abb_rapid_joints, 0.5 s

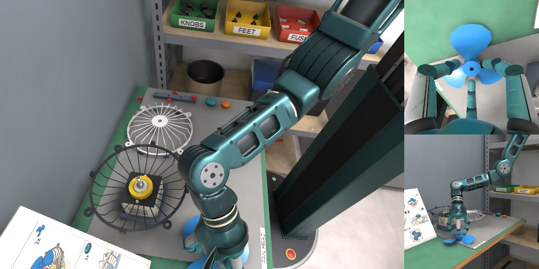R joints -38 20 57 41 -80 82, 349 303 42, 0 0 -100, 61 -80 0, 50, tips 0 -33 152, 29 17 152, -28 16 153. Torso joints 840. Base. Camera 418 427 578, -6 -63 -77, -100 0 8
MoveAbsJ [-38.1,20.4,56.5,41.0,-79.6,82.2], vmax, fine, tool0;
g_MoveTo 49.8;
Set_thumb [0.0,-33.4,152.4];
Set_index [28.8,16.6,152.5];
Set_middle [-28.5,16.4,152.8];
Set_torso [839.8];
Set_base [0.0,0.0,0.0];

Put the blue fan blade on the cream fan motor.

MoveAbsJ [-38.1,21.6,51.1,41.6,-76.4,79.4], vmax, fine, tool0;
g_MoveTo 48.4;
Set_thumb [0.0,-31.9,152.4];
Set_index [27.8,16.3,152.4];
Set_middle [-27.1,15.5,152.9];
Set_base [-0.2,0.0,0.0];
